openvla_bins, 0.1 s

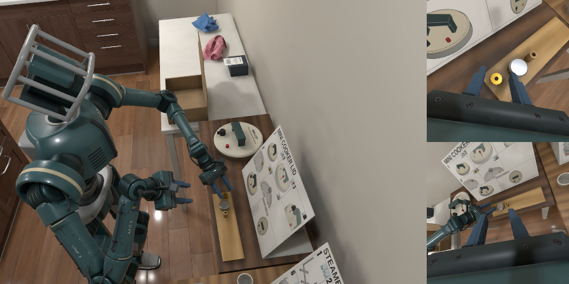R -83 164 1071, 66 20 73, 15 91 -38, 40. L 49 207 1394, 52 83 19, -70 54 -48, 44. Base. Camera 1196, -5 -69 -72

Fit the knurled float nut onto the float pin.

128 128 128 128 128 128 92 128 130 131 128 128 128 103 128 128 128
